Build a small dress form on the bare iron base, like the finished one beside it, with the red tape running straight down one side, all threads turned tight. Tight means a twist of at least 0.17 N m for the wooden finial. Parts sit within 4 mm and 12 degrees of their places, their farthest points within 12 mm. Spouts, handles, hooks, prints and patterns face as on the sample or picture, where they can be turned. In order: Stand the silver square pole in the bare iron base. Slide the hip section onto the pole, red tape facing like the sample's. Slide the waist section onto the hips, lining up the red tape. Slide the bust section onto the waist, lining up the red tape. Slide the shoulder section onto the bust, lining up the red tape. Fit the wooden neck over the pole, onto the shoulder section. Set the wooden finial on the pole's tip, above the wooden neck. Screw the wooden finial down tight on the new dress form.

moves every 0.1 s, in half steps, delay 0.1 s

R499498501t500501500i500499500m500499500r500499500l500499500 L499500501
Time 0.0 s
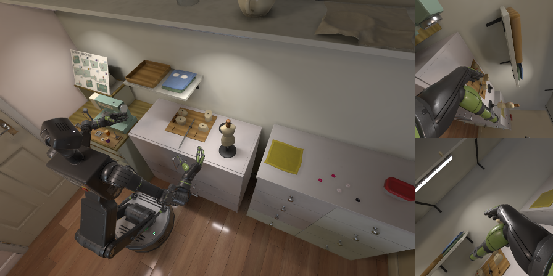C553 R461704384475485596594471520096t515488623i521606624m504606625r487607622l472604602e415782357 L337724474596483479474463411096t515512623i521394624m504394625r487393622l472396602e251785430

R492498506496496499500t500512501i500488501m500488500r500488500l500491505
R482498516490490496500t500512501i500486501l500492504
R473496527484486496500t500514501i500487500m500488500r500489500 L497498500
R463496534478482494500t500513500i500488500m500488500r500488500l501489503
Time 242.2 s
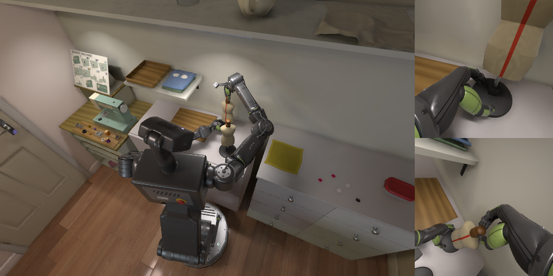C553 R517706489500600500495500600020t514529624i524564626m506563625r491540563l479539556e552687404 L510778488573567513509510401066t516493624i524413625m506412625r490460566l479461560e411742418

R497498497500594500500r499500497l500500498e459478527
R499498499501594499500
R497496500501594499500m499492497r500501497l500501498
R496496499500588500500 Lm498504500
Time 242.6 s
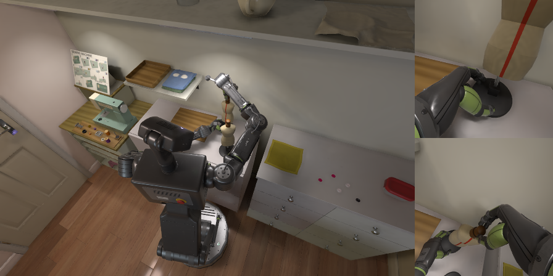C553 R517706489499600500560500580019t514529624i525563626m507563625r490540560l479539554e544683409 L510778488573567513509509401066t516494624i524413625m506412625r490460566l479461560e411742419

R497496497500556500500
R497496497t504516495i498491497m500494497r499501498l500501499 Lt493499499m498504501
Rt504514496i498492497m500494498
Rr500501499l500501499
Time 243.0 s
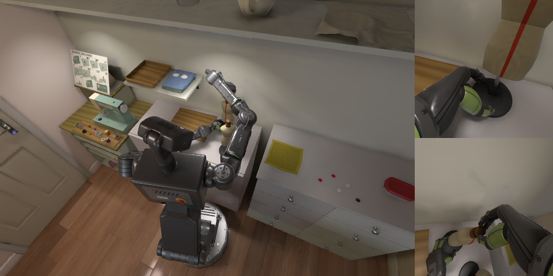C553 R517706489499600501587500549019t515529624i525563626m506563625r490541557l479540552e534681414 L510778488573567513509509401066t516494624i524413625m506413625r490460566l479461560e411742418

Rr500502499l500501499
Rt502514496
Lt493498500
hold
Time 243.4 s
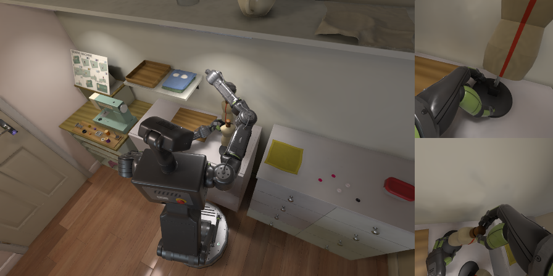C553 R517706489499600500587500549020t516529624i524564626m506563625r490543556l478542551e534681414 L510778488573567513509510401066t516494624i524413625m506413625r490460566l479461560e411742418

hold
hold
Lt493498500
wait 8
Lt493499499
hold
hold
hold
hold
hold
hold
hold
Lm497504500
Lt493499500
hold
hold
hold
hold
hold
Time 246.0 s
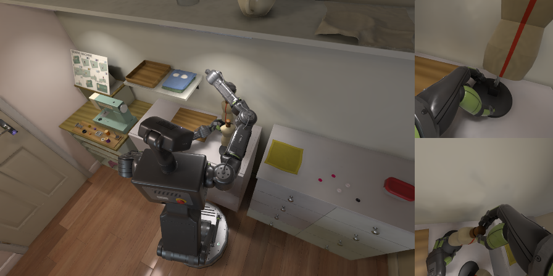C553 R517706489499600500587500549020t516529624i524564626m506563625r490543556l478542551e534681414 L510778488573567513509509401066t516494625i524413625m506413625r490460566l479461560e411742418

R499498499500488500500t502512497i499493498m500495498
R499498499500468500500t501505499i499497499m500498499e528498487 Lt493499499
R500498500500440500500t500499500i500501500m500501500
R500498500500414500500t500498500i500502500m500503500 Lm498503500
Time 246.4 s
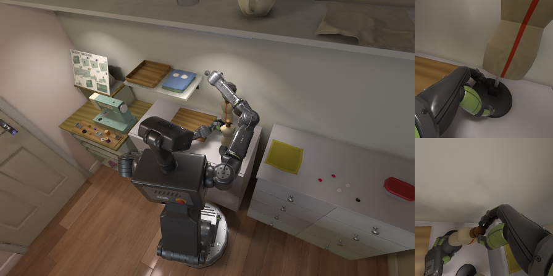C553 R516706489499600500578500563021t516528624i524565626m506564625r490543556l478542551e537681413 L510778488573567513509509401066t516494624i524413625m506413625r490460566l479461560e411742418

R500498497499402501500t500496500i500504500m500504500
R499500499499400501500
R497500500500398500500i500503500m500503500r500500501l500500501
R499500501501400501500t499499500i500501500r500498504l500498504e528514482
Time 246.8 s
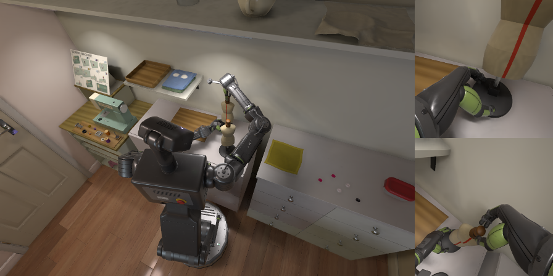C553 R517705489500600499517501599029t516525624i524569626m506568625r490543556l478542551e549685406 L510778488573567513509510401066t516494624i524413625m506413625r490460566l479461560e411742418

R499500501500400503500t499500500r500499503l500499503
R497498500499400501500r500498506l501498505
R497498500500400500500r500500504l500500503
R497498500501406501500r500500504l500500503
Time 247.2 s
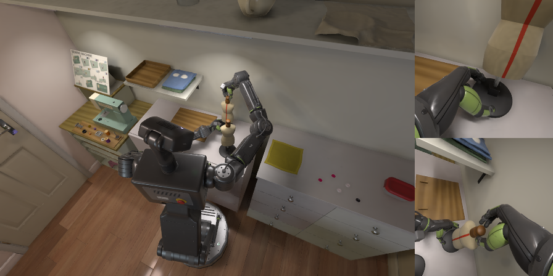C553 R517705489500600499446500584030t515524624i524569626m506569625r490541562l478540556e551687404 L510778488573567513509509401066t516494624i524413625m506413625r490460566l479461560e411742418

R497498500501440501500r500500502l500500502 Lt493498500
Rr500500502
R500498497501496499500l501500501
Rr500499501l501500501
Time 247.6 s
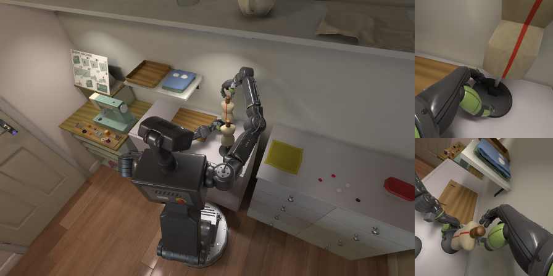C553 R517705490499600500420499560030t515524624i524569626m506569625r490541565l478540558e545686409 L510778488573567513509509401066t516494624i524413625m506413625r490460566l479461560e411742418

Rr500499501 Lt493498500
Rl500499501 Lm498503501
hold
hold
hold
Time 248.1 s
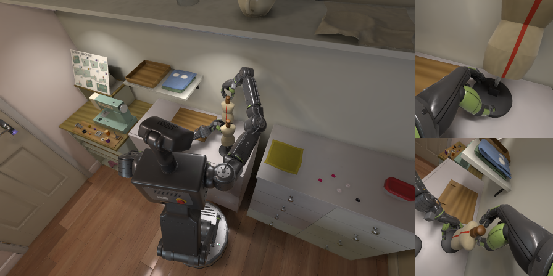C553 R517705489499600500420499560030t515524624i524569626m506569625r490540566l478539559e545686409 L510778488573567513509509401066t516493625i524413625m506412626r490460566l479461560e411742418

Lt493499499
hold
Lm498504500
hold
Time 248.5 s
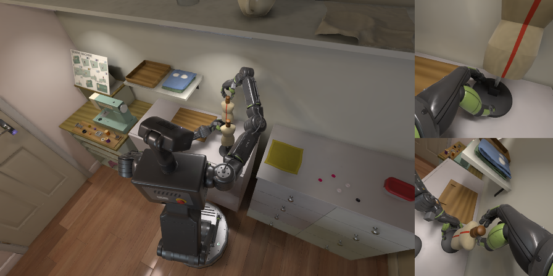C553 R517705489499600500420499560030t515524624i524569626m506569625r490540566l478539560e545686409 L510778488573567513509509401066t516493625i524413625m507412626r490460566l479461560e411742418

hold
Lt493500500
hold
hold
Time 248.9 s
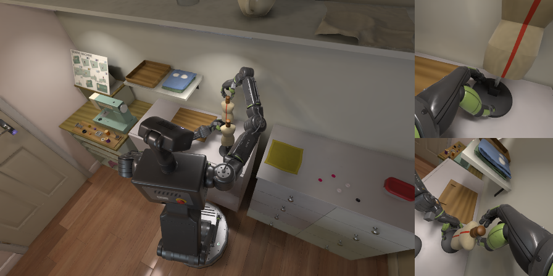C553 R517705489499600500420499560030t515524624i524569626m506569625r490540566l478539560e545686409 L510778488573567513509509401066t516493625i524413625m507413626r490460566l479461560e411742418

Lt493500499m497504499
hold
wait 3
Lm498503501
hold
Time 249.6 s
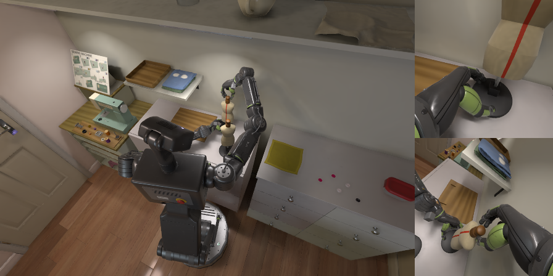C553 R517705489499600500420499560030t515524624i524569626m506569625r490540566l478539560e545686409 L510778488573567513509509401066t516494624i524413625m506413625r490460566l479461560e411742418

hold
hold
hold
Lt493499500
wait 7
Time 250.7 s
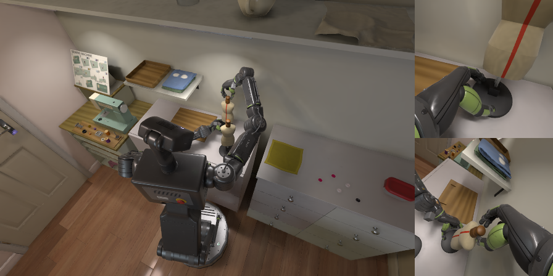C553 R517705489499600500420499560030t515524624i524569626m506569625r490540566l478539560e545686409 L510778488573567513509509401066t516494625i524413625m506413625r490460566l479461560e411742418

Lm498502500
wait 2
Lm498502501
hold
R497498497500502500500t500505500i499494500m500495500 Lt493499499
R496500499500506500500
R497502500500516500500t500505500i500494500m500495500
R499500499500536500500t500502499i500498499m500499499
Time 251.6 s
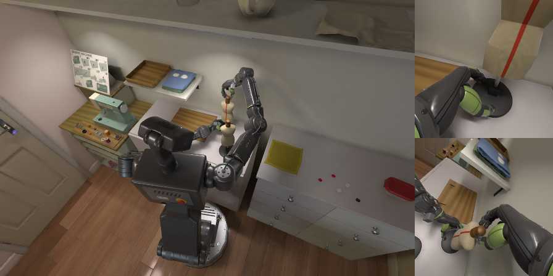C553 R517705489499600500422499563023t515527625i524565626m506565625r490540566l478539560e545686409 L510778488573567513509510401066t516493624i524413625m507412626r490460566l479461560e411742418

R499500499499558499500t501509497i499495498m500497498r500500499l501500499
R497500497499578499500t502516495i499493497m500494497r500500497l501500497 Lt493500500
R497500497500588500500t502519494i499491497m500492497e527494479
R497498497500594500500t502518495r500500497l501500497
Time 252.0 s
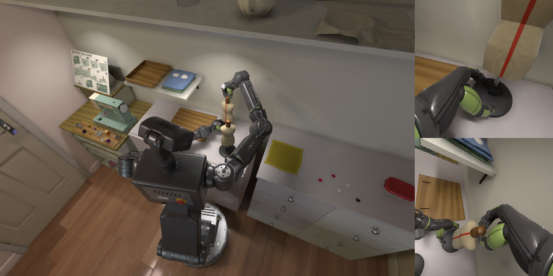C553 R517706489500600500459500591020t515529624i524564625m506564624r490540564l479539558e551688405 L510778488573567513509510401066t516493624i524413625m507412626r490460566l479461560e411742418

R496498499500594500500r500500497l501501497 Lm497503500
R496498499501594499500t503517495
R496498499501594499500r500500497l500500498
R497498500500594500500l500500498
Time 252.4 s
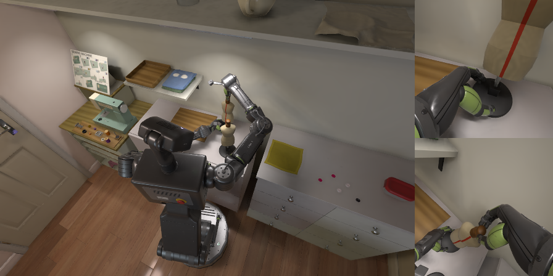C553 R517706489500600500526500596020t515530624i524564625m507564624r490540560l479540554e551685404 L510778488573567513509509401066t516494625i524413625m506413626r490460566l479461560e411742418

R499496499500594500500r500501497l500500498e441476535
R497496497500594500500 Lm498503499
R497496497501580499500 Lt493500499
R497496497500544500500r499501499l500501499
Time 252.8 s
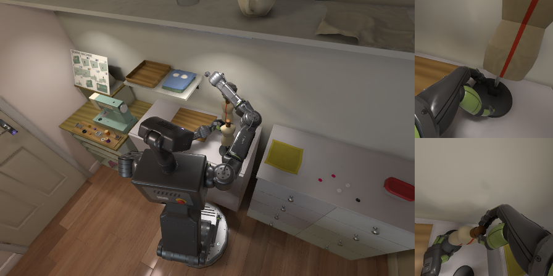C553 R517706489499600500581500558020t515530624i524564625m507564625r490541557l479540552e539681412 L510778488573567513509509401066t516494625i524413625m506413625r490460566l479461560e411742419

hold
hold
Rt503517495r500501499l500501499 Lm497502501
hold
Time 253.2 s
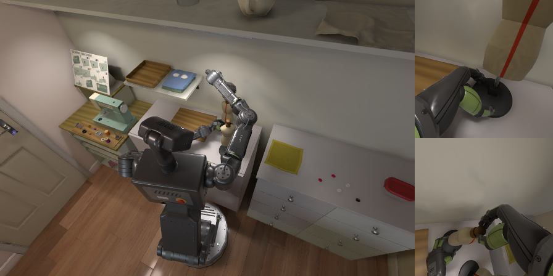C553 R517706488499600500588501548020t515529624i524564625m507564625r490541557l478541551e534680414 L510779488573567513509509401066t516494624i524413625m506413624r490460566l479461560e411742419

hold
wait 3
Lm498502501
hold
hold
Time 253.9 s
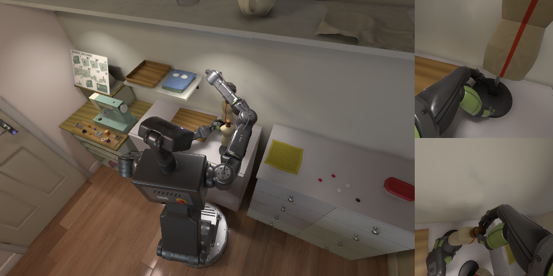C553 R517706489499600500588501548020t515529624i524564625m507564625r490542556l478542551e534680414 L510778488573567513509510401066t516494624i524413625m506413625r490460566l479461560e411742418

hold
hold
hold
Lt493499500
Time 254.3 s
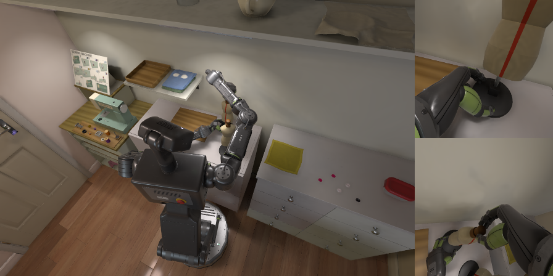C553 R517706489499600500588501548020t516529624i524564625m507564625r490542556l478542551e534680414 L510778488573567513509510401066t516494624i524413625m506413625r490460566l479461560e411742418

hold
hold
hold
hold
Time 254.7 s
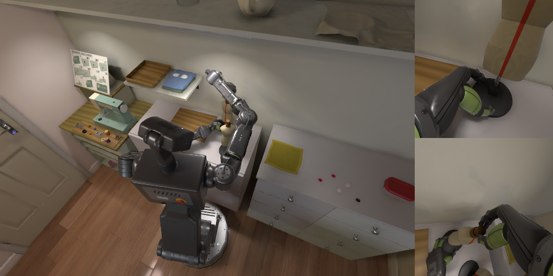C553 R517706489499600500588501548020t516529624i524564625m507564625r490542556l478542551e534680414 L510778488573567513509509401066t516493625i524413625m506412626r490460566l479461560e411742418

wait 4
Lm497503500
Lt492500500
hold
hold
hold
R499498499501498499500t503517495r500501500 Lt496501500i500501500m499502500
R499498499501486499500t501508498i499496499m500497499 Lt499495499i499504500m500504499r500500498l500500498
R499498499500466500500t500499500i500501500m500501500r500499500 Lt499489499i499506500m500507499r500500497
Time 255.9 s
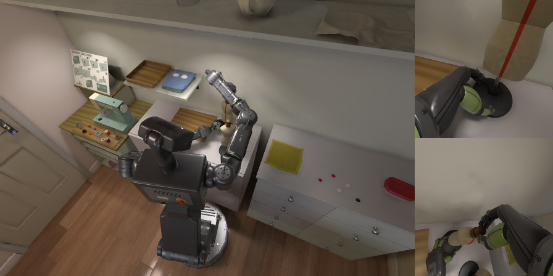C553 R517706489500600501587500550020t516529624i524564625m507564625r490542556l478542551e534680414 L510778488573567513509509401065t517494625i524414625m507413625r490460566l479461560e411742419

R500498500499432501500t500498500i500502500m500502500r500499500 Lt498487499i499506500r500500497l501500497
R500498500499404501500t500497500i500503500m500503500e571512462 Lt497489499i500502500m498506500r500500497
R499498499500390500500 Lt497494500i500498500m498504500r500500497l501499497
R499500499500388500500l500500501 Lt496498500i500496500m498503500r500500497
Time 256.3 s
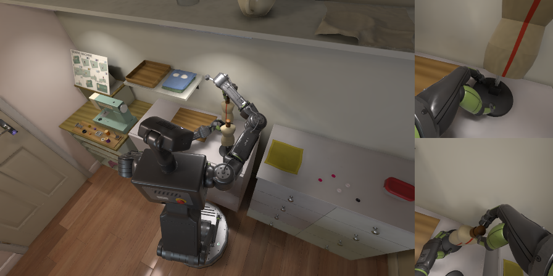C553 R517705489500600500538500592026t516526624i524567625m507567625r490542556l478542551e548683406 L509779488573567513509510401058t519488624i523419625m508412625r490460562l479461556e411742418

R499502501499390501500i500501500m500501500r500498502l500499501 Lt496500500l500500498
R497500503500394503500t499499500r500499506l501497503 Lt496502500i500497500m498502500r500499499l499499499
R496498502501396501500l501498505 Lt496503500
R497498500501398501500i499501500m500501500r500500503l500499503 Lt496503500r500499502l500500502
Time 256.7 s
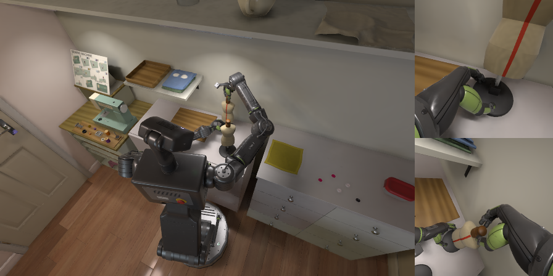C553 R517706489499600500470500596028t515525624i524568625m507568625r490540560l479539553e553687403 L510779488573567513509510401060t519488625i523415625m508413624r490460560l478460554e411742418

R497498500500406500500r500500502l500500502 Lm498501501
R497498500500422500500r500500502l500500502 Lt496503500i500499500r500500503l501501503
R499496499500434500500r500500502 Lm498500501
R499498499500442500500r500500502 Lt496503500
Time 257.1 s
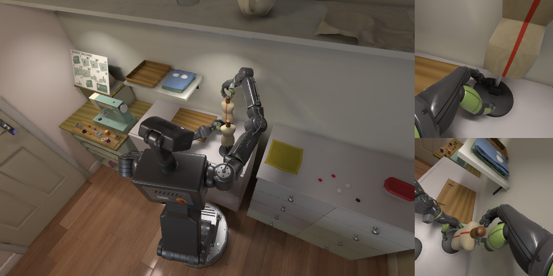C553 R517705490499600500419500559029t515525624i523569625m507569625r490540563l478539557e545686408 L510779488573567513509510401061t520489625i523414625m508413625r490459563l479460557e411742418

R497498497501462499500r500500502l501500502 Lr500500501l500500501
R497498497501486499500r500500502
hold
Rl500500501 Lr500500501
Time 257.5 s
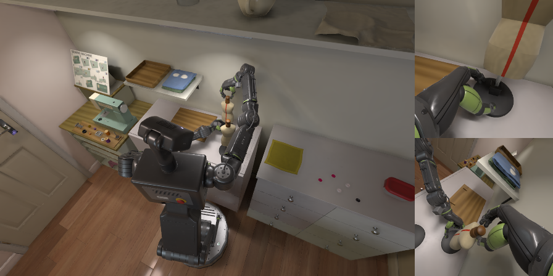C553 R517705490499600500408499539029t515525624i523569625m507569625r490540566l479539559e536681413 L509779488573567513509510401061t520489625i523414625m508414625r491459564l479460558e411742418

hold
hold
R496500499500504500500t500504500i500496500m499496500 Lt495503500
R496502499500512500500
R499502499500534500500t500504500i500495500m500496500e544522478
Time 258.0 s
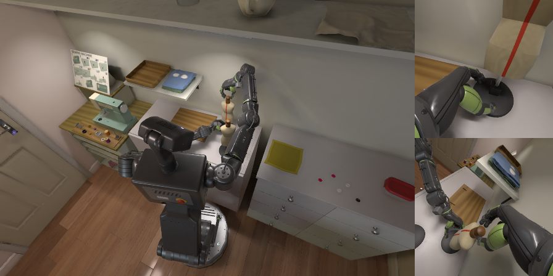C553 R517705490499600500409499540028t515526624i523568625m507568625r490540566l479539559e537681413 L510779488573567513509510401061t520489625i523414625m508414625r491459565l479460558e411742418

R499500499500558500500t500501500i500498500m500496500
R498500496500580500500t500499500i500499500m500498500
R497500497500594500500t501507498i500497499m500498499r500500499l500500499
R494500497500600500500t502515496i499494498m500496498r500500497l500500498
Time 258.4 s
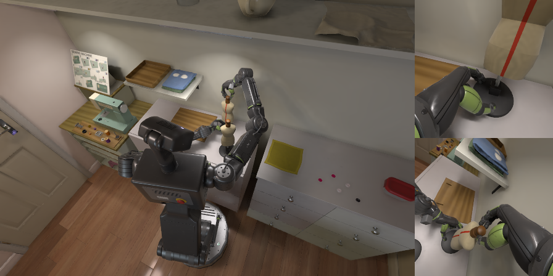C553 R517706490500600500431500572023t514527624i524565625m506564625r490540566l479539559e548687407 L510779488573567513509510401061t519490625i523414625m508414625r491459565l479460558e411742418

R493500499500600500500t503519494i499492497m500494497l501500497
R496498499500602500500m500493497r500500497l501501497e499480499
R496498499500604500500t502517495i499491497r500500497
R496498499500606500500r500500497l501501498
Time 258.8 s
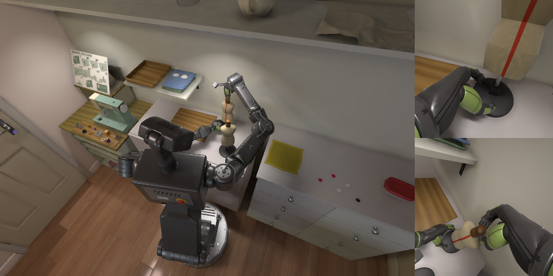C553 R517706489499600500508500600020t515530623i524565625m507564624r490540562l479539556e551684404 L510779488573567513509510401061t519490625i523414625m508414625r491459565l479460558e411742418

R496496499501606499500i498491498r500500497l500500498
R497496500501606499500r500500497l500500498
R496496499500602500500e418476545
R496496496500572500500t503516495r500501498l500501498
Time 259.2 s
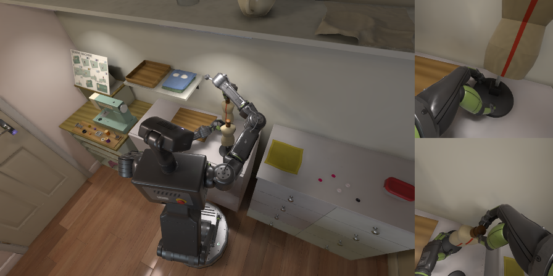C553 R517706489499600501569500573020t514530624i524565625m507564624r491540559l479540554e542681410 L510779488573567513509510401061t519490625i523414625m508414625r491459565l479460558e411742418

R497496497499530499500
R500496497
Rr499501499l500501499
hold
